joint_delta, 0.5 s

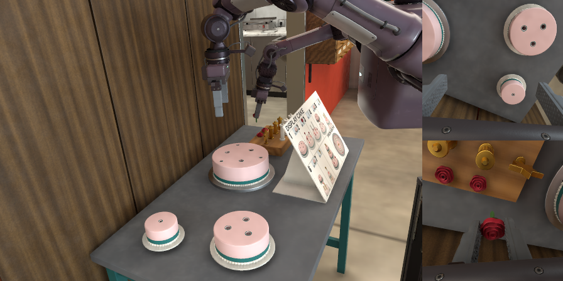R joints 42 89 -59 86 -58 0 87, 443 -563 166, 26 -1 -97, 0 100 -1, 28. L joints 125 4 -113 77 -78 38 160, 512 -7 399, 0 0 -100, 0 100 0, 110. Torso joints 836. Base. Camera 372 892 696, 18 -90 -40, -98 -16 -10

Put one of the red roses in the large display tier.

R580377475567430370632487 L500500501501500499501500 B500500500
